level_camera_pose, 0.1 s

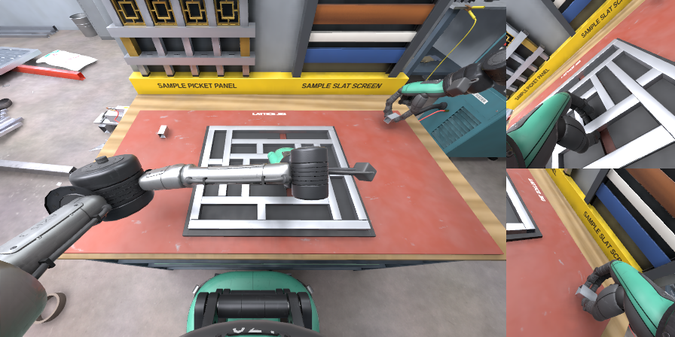R 469 370 458, 0 100 0, -48 0 88, 16, tips 15 33 124, 24 64 125, 6 63 125, -10 40 58, -21 40 52. L 90 396 231, -2 100 0, 1 0 -100, 19, tips 14 -30 124, 23 -64 125, 6 -64 125, -10 -43 56, -22 -42 51. Base. Head 0 41. Camera 426, 0 83 55, 100 0 0
R617592364500600500452500588016t500500500i500500500m500500500r500500500l500500500 L523599308498600500501500400019t500500500i500500500m500500500r500500500l500500500 B500500500 E500500

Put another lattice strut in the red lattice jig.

R608588358500600500443500582001t501509497i499495499m500494498r500501499l501500500 L522596308498600500500500400024t500502500i500497500m500496500
